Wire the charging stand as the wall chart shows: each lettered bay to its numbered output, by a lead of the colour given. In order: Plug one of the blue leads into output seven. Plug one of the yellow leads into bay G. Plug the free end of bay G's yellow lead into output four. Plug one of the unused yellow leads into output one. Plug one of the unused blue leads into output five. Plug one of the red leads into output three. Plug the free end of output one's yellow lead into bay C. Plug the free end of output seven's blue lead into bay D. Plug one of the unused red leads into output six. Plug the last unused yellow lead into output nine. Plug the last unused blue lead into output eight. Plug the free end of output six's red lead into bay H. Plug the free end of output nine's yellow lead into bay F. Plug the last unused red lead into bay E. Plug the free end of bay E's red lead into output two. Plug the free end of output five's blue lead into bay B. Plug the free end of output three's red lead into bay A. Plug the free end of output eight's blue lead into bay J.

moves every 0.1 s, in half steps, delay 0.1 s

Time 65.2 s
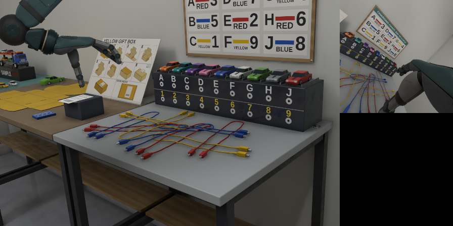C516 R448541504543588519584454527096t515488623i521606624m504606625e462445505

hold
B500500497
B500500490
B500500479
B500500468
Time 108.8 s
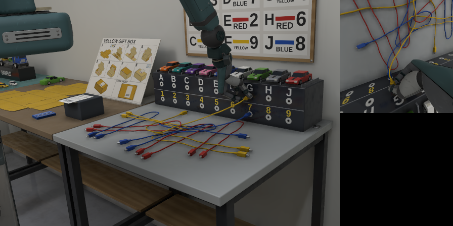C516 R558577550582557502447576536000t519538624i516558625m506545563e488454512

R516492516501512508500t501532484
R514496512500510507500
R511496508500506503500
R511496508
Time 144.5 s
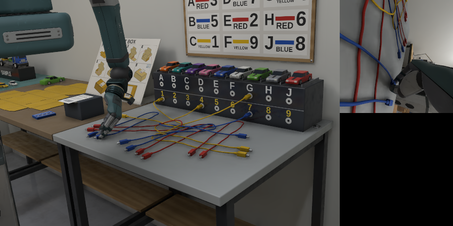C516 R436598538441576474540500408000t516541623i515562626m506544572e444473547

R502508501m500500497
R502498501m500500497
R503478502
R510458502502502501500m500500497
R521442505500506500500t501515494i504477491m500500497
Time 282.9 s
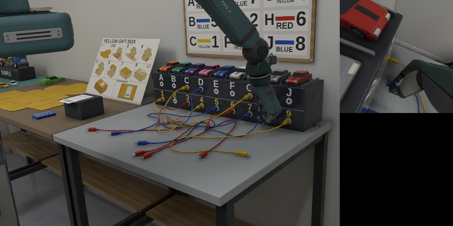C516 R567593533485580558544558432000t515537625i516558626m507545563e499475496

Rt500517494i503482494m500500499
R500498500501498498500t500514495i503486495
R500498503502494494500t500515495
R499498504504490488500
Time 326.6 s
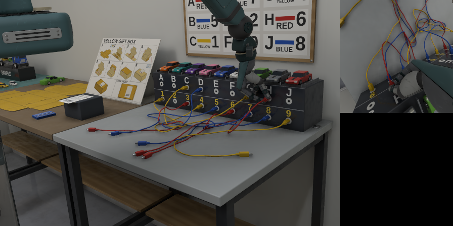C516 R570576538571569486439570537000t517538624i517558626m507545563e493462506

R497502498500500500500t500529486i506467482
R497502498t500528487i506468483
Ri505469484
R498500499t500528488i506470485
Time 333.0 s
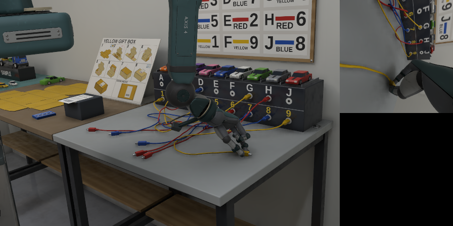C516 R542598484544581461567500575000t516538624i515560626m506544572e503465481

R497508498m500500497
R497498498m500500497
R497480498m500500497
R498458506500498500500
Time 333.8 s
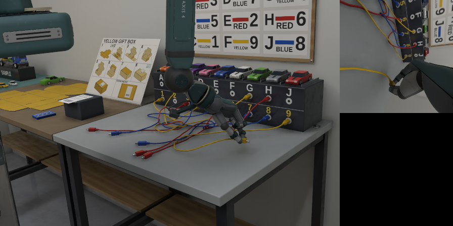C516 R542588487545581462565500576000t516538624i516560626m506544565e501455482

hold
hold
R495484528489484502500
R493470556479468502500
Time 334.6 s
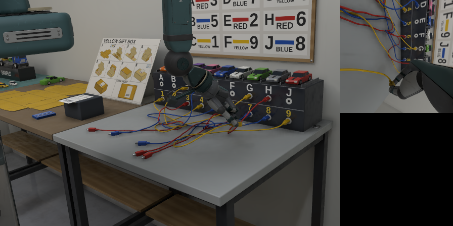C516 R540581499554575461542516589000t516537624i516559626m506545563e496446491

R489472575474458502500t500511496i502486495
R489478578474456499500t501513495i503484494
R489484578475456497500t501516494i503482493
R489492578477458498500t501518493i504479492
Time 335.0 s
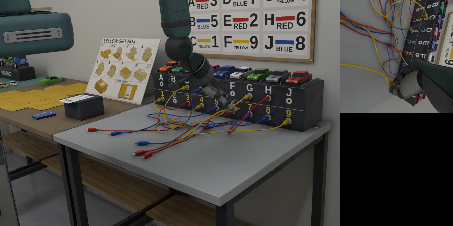C516 R539574514565568466514533593000t516537624i516559626m506545562e490440499

R489496578477458498500t501521492i504477491
R490500581475456497500t502523490i504475489
R490500581476456496500t502524490i503474488
R490502581478456497500
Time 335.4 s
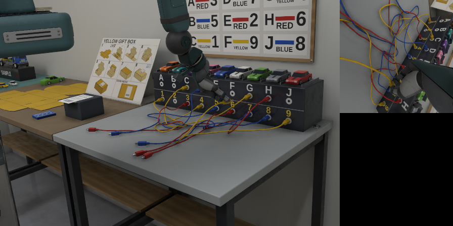C516 R538573531576561477487549586000t515538624i516559626m506545562e485439507

R491502582478456497500
R494504581479458495500
R504508574483464496500
R516512565487472498500
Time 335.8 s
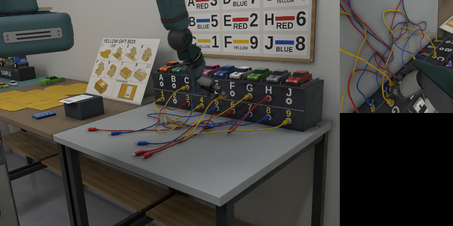C516 R537573545582557490466561572000t515538624i516559626m506545562e481441515

R522512549493484500500
R522510535
R512508518
Rt503517493i503480492
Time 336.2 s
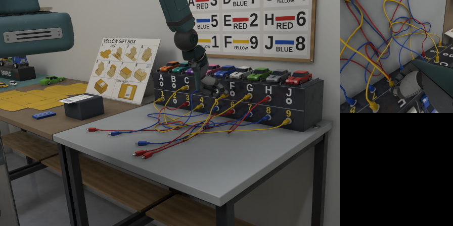C516 R541576558584555499457567560000t515538624i516559626m506545562e481447518

R499500502t502510497i502487496
hold
hold
Rt501511496i501487495
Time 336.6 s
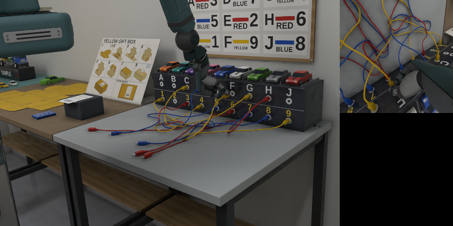C516 R541576559584555499457567560000t516537624i517559626m506545562e481448519

R503500502500498500500
R511500508500498497500
R514500512
R512500511
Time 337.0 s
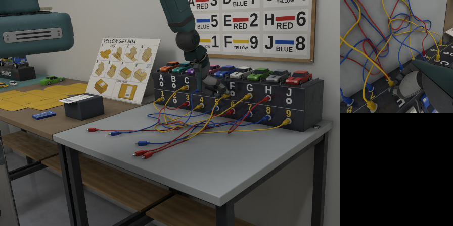C516 R542576560584554500457568560000t516537624i516559626m506545562e481448519

R509498509500498500500
R508498506497498500500
R507498505
Rt500512496i502486496
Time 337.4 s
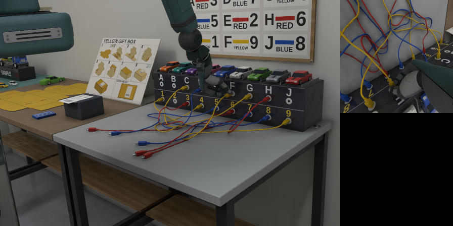C516 R544576562584554500456568559000t517537624i516559626m506545562e481450519

Rt501515495i503483494
Rt501517494i504480493
Rt501520492i504478491
R504500501501498498500t502528486i505469484
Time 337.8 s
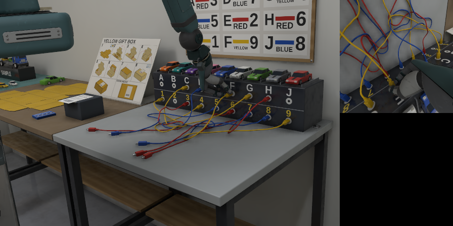C516 R544576562584555500456568558000t517538624i517559626m506545562e481450519

R504500501500496497500t503531484i505466482
R507498505498496496500t503531484
R510496507498496499500
R514496508498496499500
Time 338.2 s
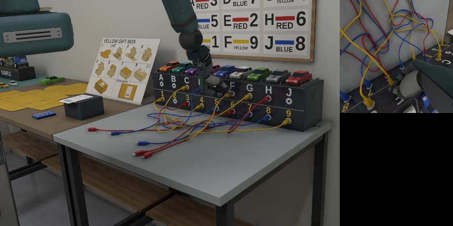C516 R544576562584554501455569557000t517539623i516559626m506545562e481450519

R518496510498498499500
R518494510498498499500
R518494510
hold
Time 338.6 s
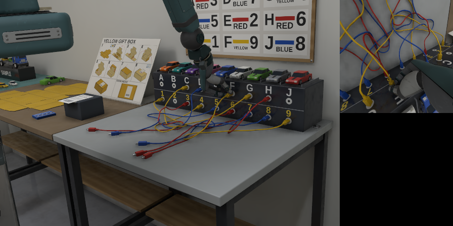C516 R545576563584554502453570554000t518539623i516559626m506545562e481450519

R516494509
R511494505501500498500
hold
hold
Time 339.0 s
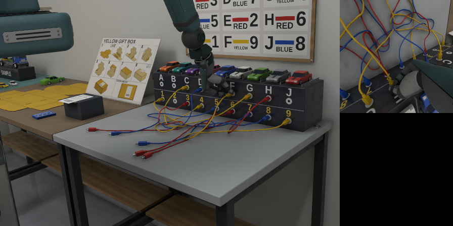C516 R546576563584554502453570553000t517539623i516559626m506545562e481451519

R503498500501500498500t501528486i507467483
R495502497500500500500t500526488i506469485
R495502497t501525488i506470485
Rt501522490i505473488
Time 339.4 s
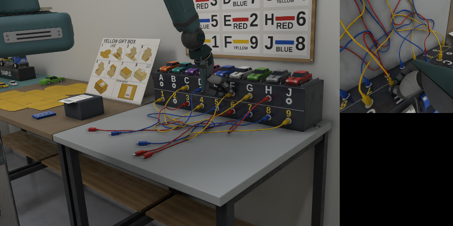C516 R545576563584555502453570553000t516538624i516559626m506545562e481450519

Rt501523490
Rt501524489i505472487
Ri505473487
hold
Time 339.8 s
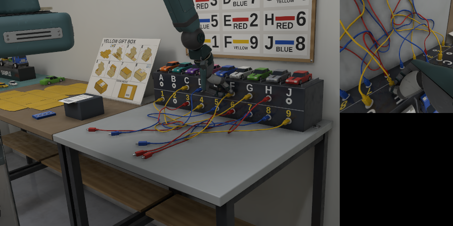C516 R545576563584554502453570553000t516538624i516559626m506545562e481450519

Rt501518493i503479492
R500500500t500506498i501493498
R500500503t500499500i500501500
Rt500497500i500503500
R497498500t500496500i500505500
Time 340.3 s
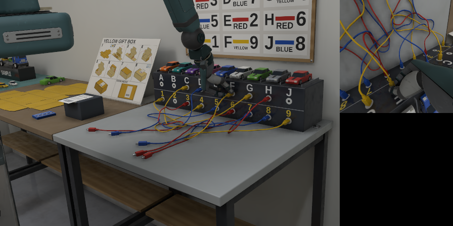C516 R545576563584555502453570553001t516536624i515560626m506545562e481451519

R479490495500498500500t499491500i500508499m500499505
R457480485t499491500i499506499m500499504
R444482468509512504500t500494500i500503499m500499508
R445490456518530510500t500498500m500500505
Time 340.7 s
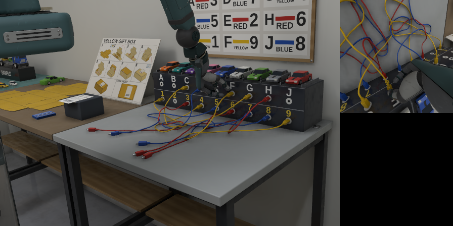C516 R539574561584555503453570554013t515528624i515567625m507544566e480447519

R451498451521544515500i500499500
R457500450525550517500m500500502
R460502450527552517500m500500502
R461502448527552517500m500500502
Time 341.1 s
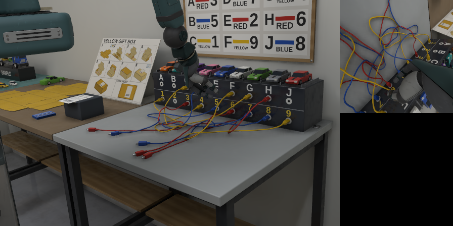C516 R529574551576564487467555577014t515527624i515567625m507544571e478440518

R462504449526552518500m500500502
R462502449526552518500m500500502
R462500449527552517500
R465500449528552515500
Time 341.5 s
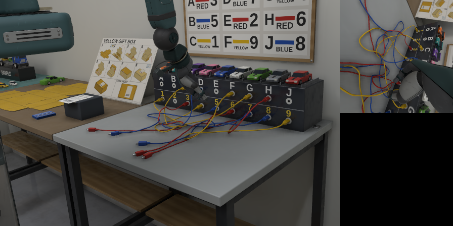C516 R521575541562575476490538592014t515527624i515567625m507543573e478437515

R467500450528552515500
R465500449527552517500
R466498447527552517500
R466498447528552515500
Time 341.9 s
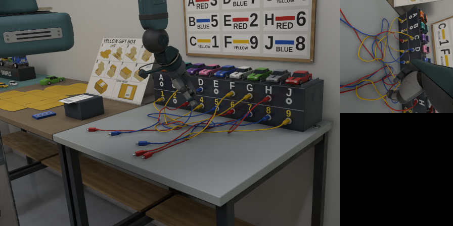C516 R513575531543586473522519596014t515527624i515567625m507543574e480435511

R469500447528552515500
R468500448530552513500
R468500448530550513500
R466500447530550513500
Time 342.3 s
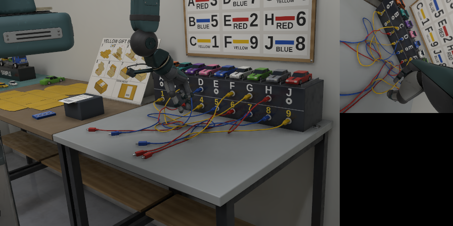C516 R505575520522596481558502581013t515527624i515567625m507543574e483434507

R467500445530552513500
R467500445531552512500
R469502447529550511500
R467504445530552509500
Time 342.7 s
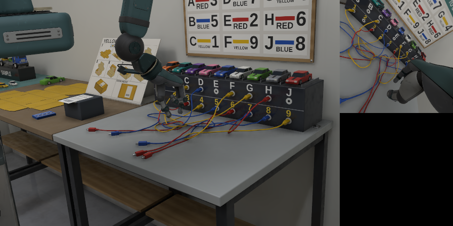C516 R497575510509600497584494554013t515527624i515567625m507543574e487437502

R466508447532552510500
R466510447532552510500
R467514450531550507500
R467518450531550507500
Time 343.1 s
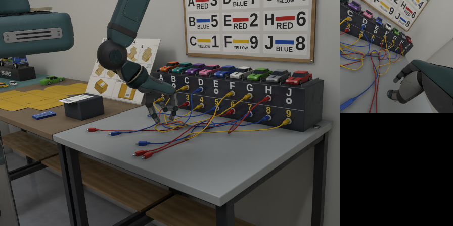C516 R490576500504598517598492519013t515527624i515567625m507543574e493445496

R467524453533550506500
R467528453533550506500
R466534451529548503500
R468536455525542503500
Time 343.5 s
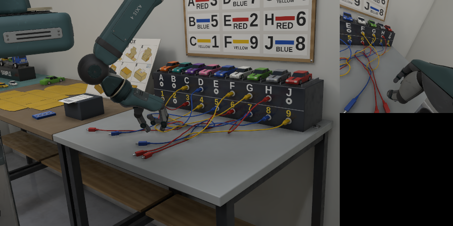C516 R483581491510592537598497482013t515527624i515567625m507543574e500462489

R479524471516526502500
hold
R500502497500502500500
hold
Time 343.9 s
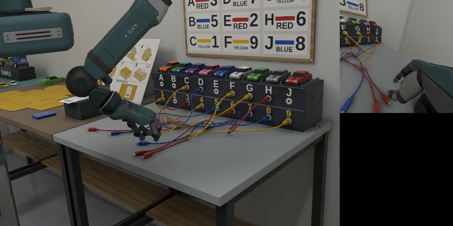C516 R480585487516589544594500466013t515527624i515567625m507543574e503475483

hold
R500498500
R497512508501498498500t500502500i500498500
R492538519504494498500t500508498i501491498m500500498
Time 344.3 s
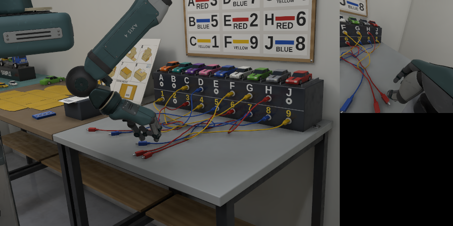C516 R480585487516589543594500466013t515527624i515567625m507543574e503475483

R490554525506494499500t500503499i500496499m499500500
R492552519506496499500t501509498i501491498m500500498
R496542509503498500500t500496501i499505501m500500501
R499534502
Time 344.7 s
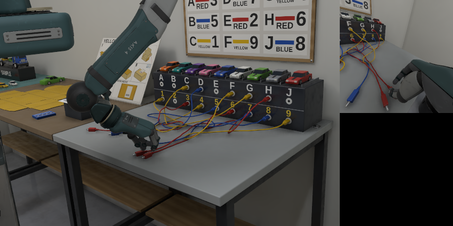C516 R478595491515587547595500469003t516534622i516559624m506543573e501485488

R500522500t499494502m500500502
hold
hold
Rt499497501
Rt499496501i500502501
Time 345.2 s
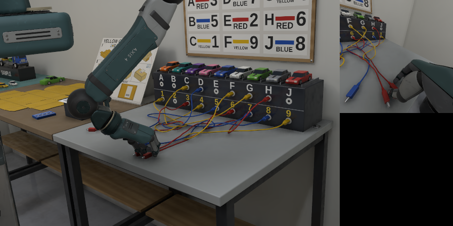C516 R478598491515587547595500470009t516531624i515565625m507543574e500489488

Rt499503501i500498501
Ri500497501
Rt499504500i500496500
Rt499506500i500493500
Rt499506499i500493499
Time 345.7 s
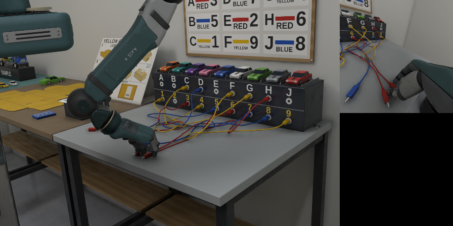C516 R478598491515587547595500470007t516531625i516564626m507543574e500489488

Rt499506499i501492499
Rt499502499i500495499
Rt499505498i501492497m500500498
Rt500507498i501490497m500500497
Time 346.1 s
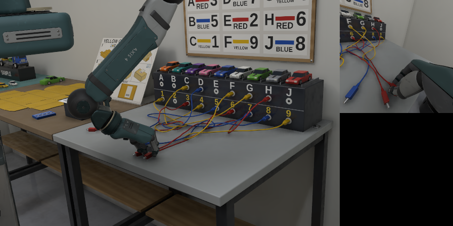C516 R478598491516587547595500469002t516535625i516561626m506543574e500489488

Rm500500497
R500506503490490503500i501492498m500500497
R501506506475474507500m500500497
R503504507464462509500
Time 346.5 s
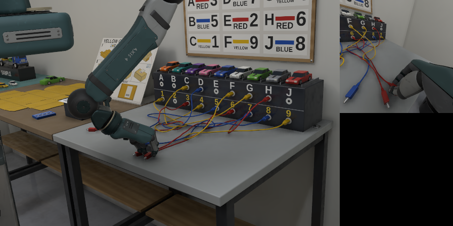C516 R478598491514588546596499472000t516536624i516559626m507544571e500488488

R501504508461456507500m500500497
R501506508462452505500
R500506510463450501500m500500497
R499506509465450497500
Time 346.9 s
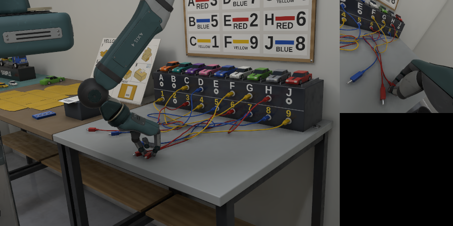C516 R478598491501597524600499500001t518536624i516559626m507544568e501477491

R499506509467450494500t496507498m500500497
R497506508469448493500
R495506507468448490500
R494508505470448487500
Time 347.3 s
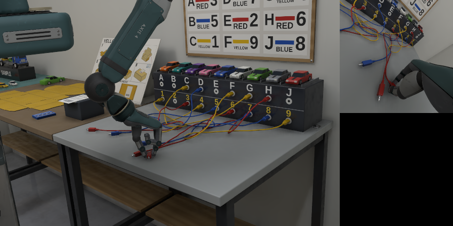C516 R479598491501600500594499535001t517536624i516559626m507544565e499472495

R493508507472448485500
R491510506472450480500
R490510503472450478500
R490510503474452474500
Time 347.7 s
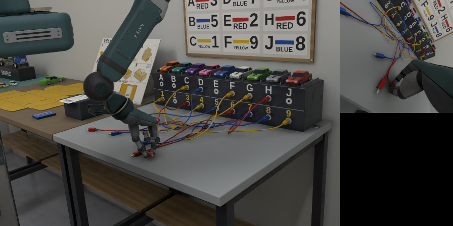C516 R478598492513598484579500562001t516536624i516559626m507544564e497473500

R489512502475454470500t500506498m500501500
R490512500477456467500
R490512500476458464500
R493512500482468470500
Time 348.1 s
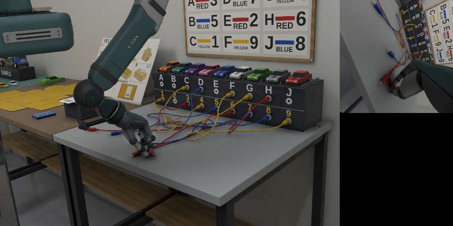C516 R478598492543587476551499586001t515536624i516559626m507545564e495483504

R494510501489482485500
R497508500
hold
hold
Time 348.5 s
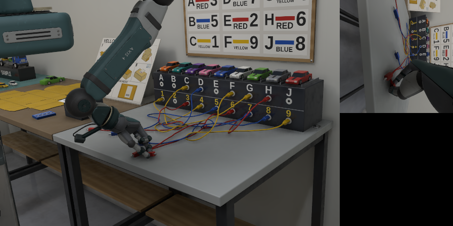C516 R478598492558578477538500593001t515536624i516559626m507545564e493490505

R497488500
R500470503t501513496i502486495m500500501
R508450513500498500500t502520492i504478491
R513444519500496500500t501515495i503484494m500500499
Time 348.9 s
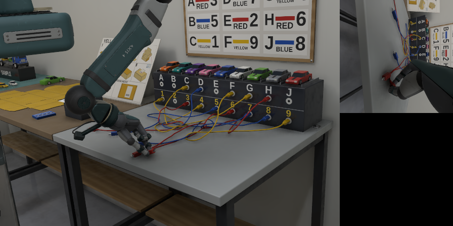C516 R478595492558578477537500593001t515536624i516559626m507545565e493487506

R510462517500496500500t501511497i502488496
R504484508m500500498
hold
Rt502512496
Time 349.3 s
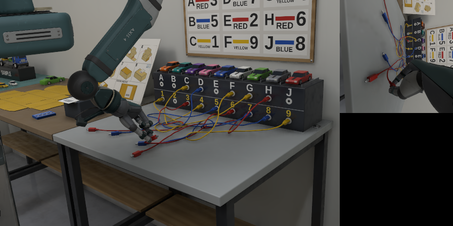C516 R479588495558578478535500594000t515536624i516558626m507545564e493478508

R504498505497498500500
R518486530488486504500
R536472557477472508500
R546462574470466511500t502513495i502487495
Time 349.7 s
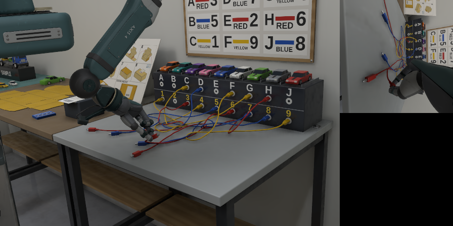C516 R481587497558578478531503595000t515536624i516558626m507545563e492473510

R547458579470464511500
R546458581470464511500t503516494i503484494
R547462582470466511500t503519493i503483493
R549468583470466511500t504521492i504480492
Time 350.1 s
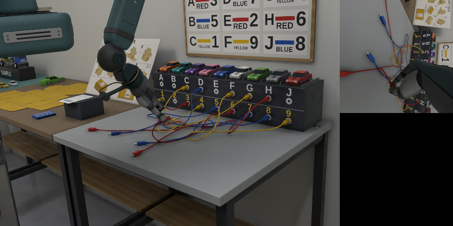C516 R491579513559577476506525597000t514536624i516558625m507545563e483444514

R548476585472466512500t504523490i504478490
R550484586472468512500t505525489i503475488
R548492588472468512500
R550496589474468513500t508524490
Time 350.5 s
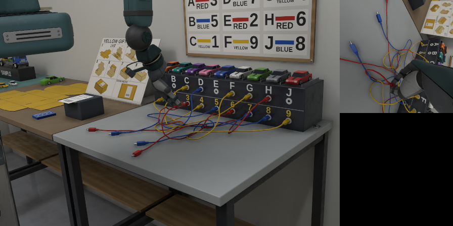C516 R500574527559576475484542589000t512538623i519557625m507545563e474431515

R548500588474468513500i504476489
R550500586474468513500
R550500586476468513500
R551502584476468513500t508525489i502476489
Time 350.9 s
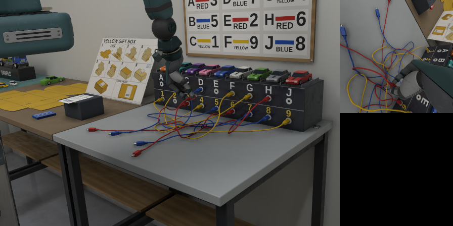C516 R512573547559577474458557571000t513537624i518557625m507545563e472434519

R552504583478470514500
R548508571483476510500
R541510556490484508500
R535512541
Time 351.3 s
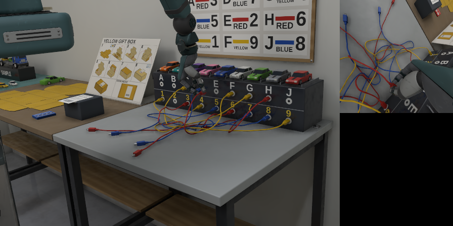C516 R522574564557578474440561551000t513537624i517557625m507545563e474446525

R527510531t509525489i503476489
R516508516
hold
R500500500t506519493i502483493
